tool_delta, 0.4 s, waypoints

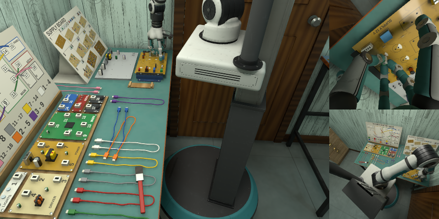R -38 624 1319, -1 100 -1, -100 -1 6, 7, tips 0 -11 146, 90 -29 145, 7 10 146, -7 10 146, -98 -32 141. Base. Camera 1461, 1 62 78, 100 -1 0

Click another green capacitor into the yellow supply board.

R502498500500500500493t500520486i500500500m488484487r513485487l498499499 B500500500
